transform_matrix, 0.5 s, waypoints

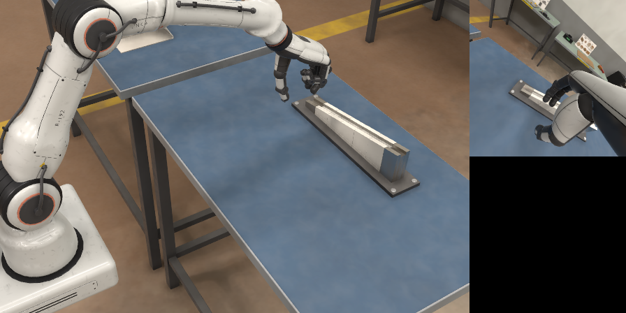R 783 91 155, 2 -1 -100, 100 0 2, 60, tips 21 26 176, 34 107 178, 10 107 178, -14 57 93, -30 55 84. Base. Camera -10 -939 1050, 38 65 -66, 86 -51 0
matrix: 0.005 1.000 0.018 0.783 1.000 -0.005 -0.008 0.091 -0.008 0.018 -1.000 0.155; gripper: 0.060; thumb: 0.021 0.026 0.176; index: 0.034 0.107 0.178; middle: 0.010 0.107 0.178; ring: -0.014 0.057 0.093; little: -0.030 0.055 0.084
base: 0.000 0.000 0.000

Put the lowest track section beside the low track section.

matrix: 0.004 1.000 0.007 0.778 1.000 -0.004 -0.014 0.090 -0.014 0.007 -1.000 0.154; thumb: 0.021 0.025 0.176; ring: -0.014 0.056 0.093
base: 0.000 0.000 -0.001
